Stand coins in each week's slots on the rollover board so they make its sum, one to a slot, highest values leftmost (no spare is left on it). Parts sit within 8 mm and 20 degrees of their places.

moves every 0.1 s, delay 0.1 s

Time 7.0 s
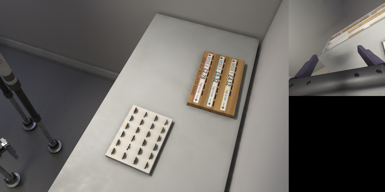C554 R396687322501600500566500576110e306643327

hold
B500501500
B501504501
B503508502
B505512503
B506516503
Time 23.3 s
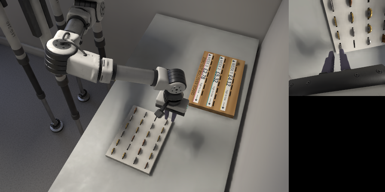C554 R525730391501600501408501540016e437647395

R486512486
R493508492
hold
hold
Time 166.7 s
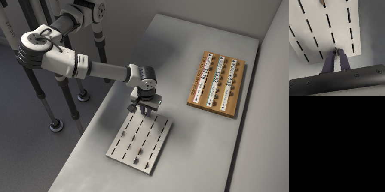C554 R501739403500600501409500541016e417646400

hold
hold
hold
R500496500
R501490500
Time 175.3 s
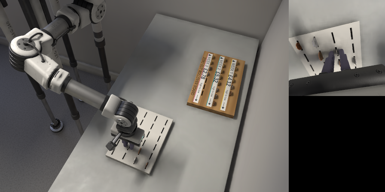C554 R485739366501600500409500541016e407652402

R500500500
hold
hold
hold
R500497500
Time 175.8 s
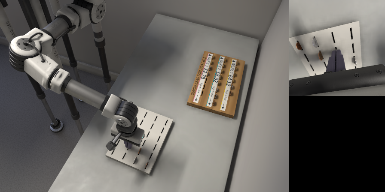C554 R485739366501600500409500541001e407652402

R500490500
R503481503
R510475510
R520473520
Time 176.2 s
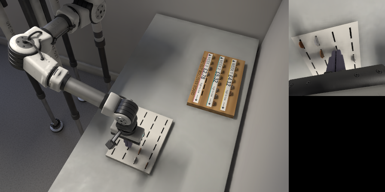C554 R485735366501600500409500541001e407650403

R531475530
R540479538500499500500
R545485543
R547489545500499500500
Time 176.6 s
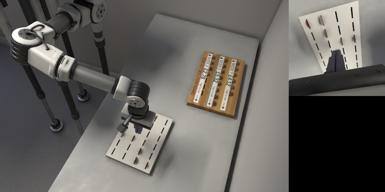C554 R497725378501600500409500540001e413643402

R547492545e538497490
R548495546501499500500e541498491
R548497546e545500492
R547499546500499500500
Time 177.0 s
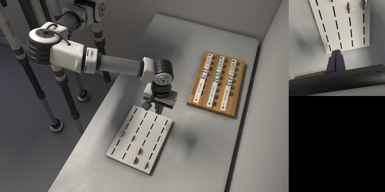C554 R514722394500600500408500540001e428641398

R547500546500498499500
R547502546
R548503546
R548505546500499500500
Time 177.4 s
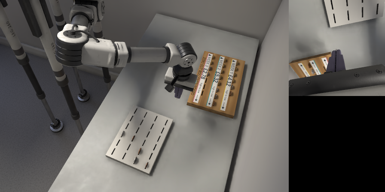C554 R535722415501600501407500538001e449641397

R547507546
R545509544
R543510542500499499500
R538512537
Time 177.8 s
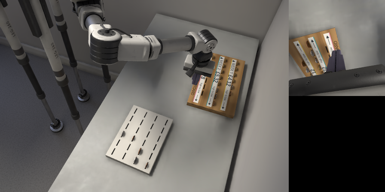C554 R552724432500600501407500537001e473643401

R531513530500499500500
R522513521
R515511514
R508508507
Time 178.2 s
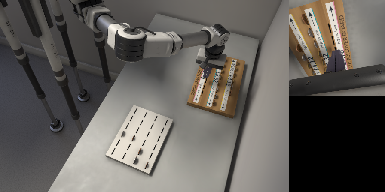C554 R568729447500600501406500535001e489647407

hold
hold
hold
hold
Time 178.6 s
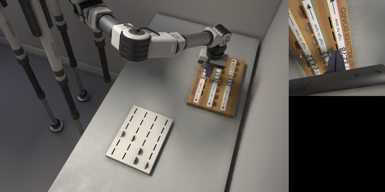C554 R570731448500600501407500536001e492649409

R500506500
R500512500
R500514500
R500512500
R499510500
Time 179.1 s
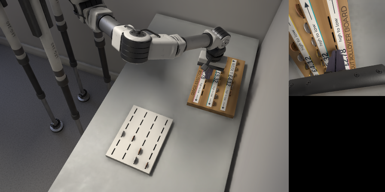C554 R570735448500600501406500535001e492650408

R499508500
R500505500
hold
hold
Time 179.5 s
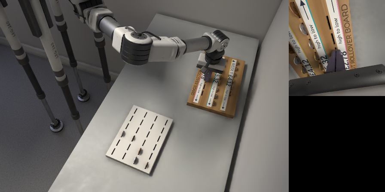C554 R570738448500600501406500535001e493652408

R500501500500499500515
hold
hold
hold
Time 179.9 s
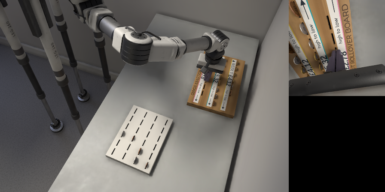C554 R570738448500600501406500535001e493652408

hold
hold
R501496500
R501489500
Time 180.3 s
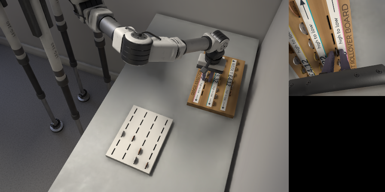C554 R570739448500600501406500535016e493652408

R497481496
R491474490500501500500e484489493
R482473479
R472476467
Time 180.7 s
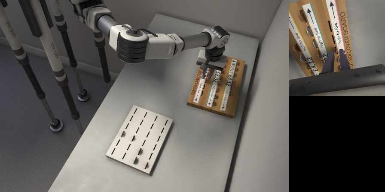C554 R568732447500600501406500535016e490649407

R464481458500501500500
R461487454
R460492453
R459495452501501500500
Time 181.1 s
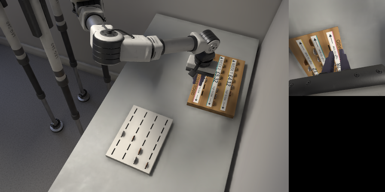C554 R553723429501600501407501536016e472643401

R459497452
R459499452500501501500
R459501452
R459503452500501501500
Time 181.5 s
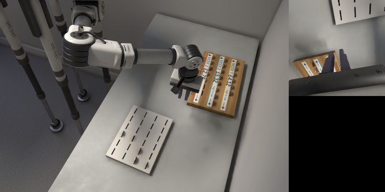C554 R536722409501600501407500537016e451641397

R459504452500501500500
R459506452500501500500e459508501
R459507452500501500500
R459509453
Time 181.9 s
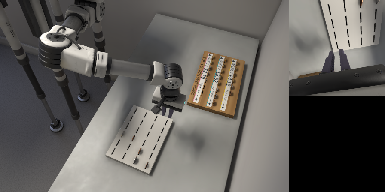C554 R519724389501600501408500538016e433643397

R460511454499502500500
R462513456
R466514461
R472514467500501501500
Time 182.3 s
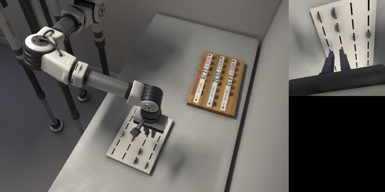C554 R503729371501600501408501540016e421647399

R480513477
R487512485
R493508492
hold
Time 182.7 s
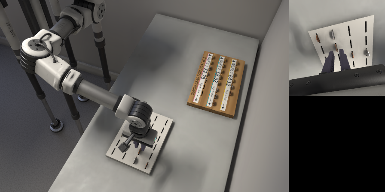C554 R496733362500600501409500541016e417650399

hold
hold
R501506500
R501511500
R501513500
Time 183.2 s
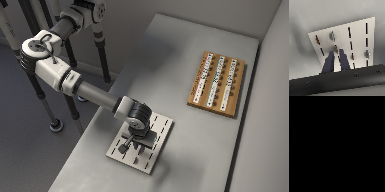C554 R495736362500600501409500541016e417651399

R500510500
R500506500
hold
hold
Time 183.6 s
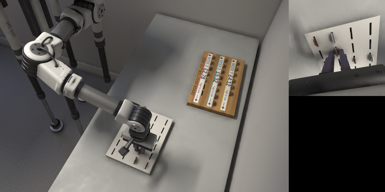C554 R496739362500600501409500541016e417653398

hold
R500500499500500500484
hold
R500500500
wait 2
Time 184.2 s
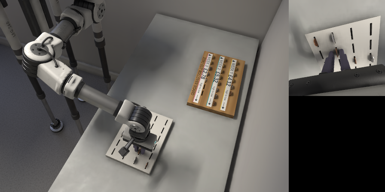C554 R496739361500600501409500541016e417654398

hold
R500496500
R500490500
R503482504
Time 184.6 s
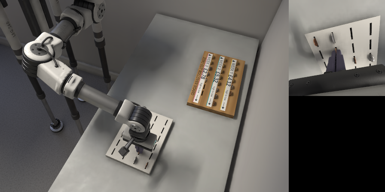C554 R496739361500600501409500541001e417653398

R509475510
R519473521
R530475532500499500500
R538480541e520489497
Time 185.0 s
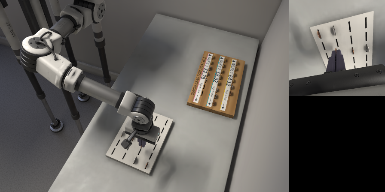C554 R499730366500600500409500541001e418648399

R542485545500499500500
R544490548500499500500
R545493549
R545496550500499500500
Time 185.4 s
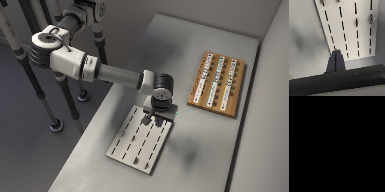C554 R516723384500600500408500540001e429643397

R545498550
R545500549501498500500
R545502549
R545504549
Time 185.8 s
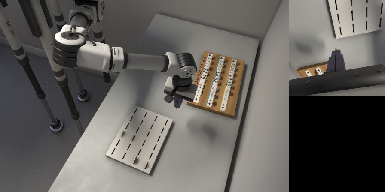C554 R534722404500600500408500538001e447642397

R545506549500499499500
R543508548
R541510546500499499500
R536511540e543512512
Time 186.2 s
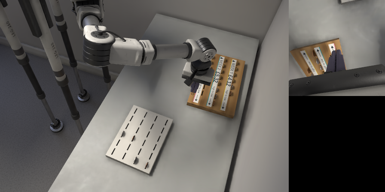C554 R552724424500600501407500537001e468643399

R529512532500499500500
R520512522
R513511514
R507508508500499499500
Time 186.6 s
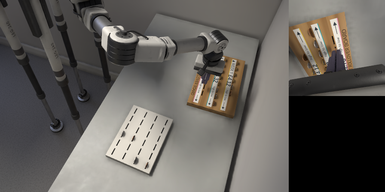C554 R564729437500600501407500536001e483647404

hold
R500501500
hold
hold
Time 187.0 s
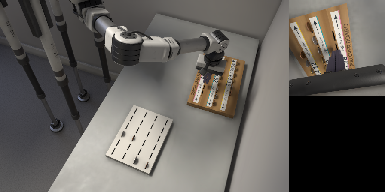C554 R566731440501600501406501535001e486649405

R500506500
R500512499
R500515499
R500512500
R500510501
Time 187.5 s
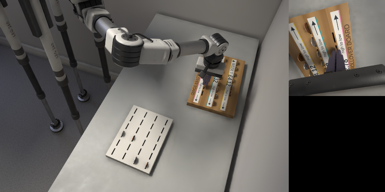C554 R566735439501600501406501535001e486651405

R500508500
R500505500
hold
hold
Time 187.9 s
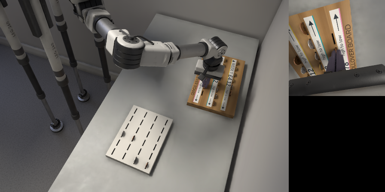C554 R566738439501600501406500535001e487652405

R500500500500500500515
hold
hold
hold
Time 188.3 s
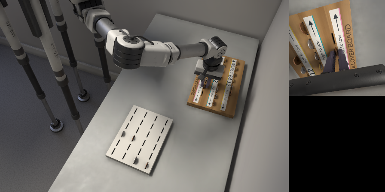C554 R566738439501600501406501535016e487652405

R500499500
R500493500
R499486499
R493478494
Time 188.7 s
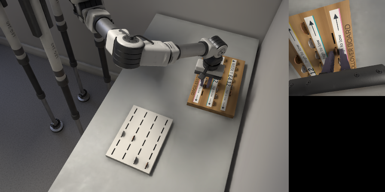C554 R566738439501600501406501535016e487652405

R485473488500501500500
R473474477
R462479468
R455485462500501501500
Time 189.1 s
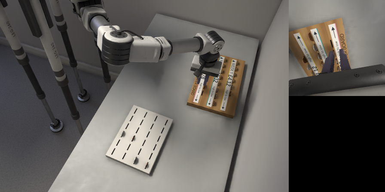C554 R558727433501600501407501536016e478646402

R452490461
R452495461500501500500e444496490
R452498460501501500500
R452500460
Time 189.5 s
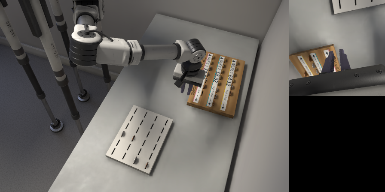C554 R542723419501600500407501537016e456641398

R452502460500501501500
R452504461499502501500
R452505461
R453507460500501500500
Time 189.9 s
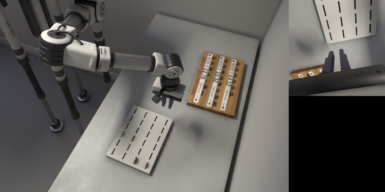C554 R519724401501600501408500539016e434641397

R453509461500501500500
R454512462
R456513464500501501500
R463514470
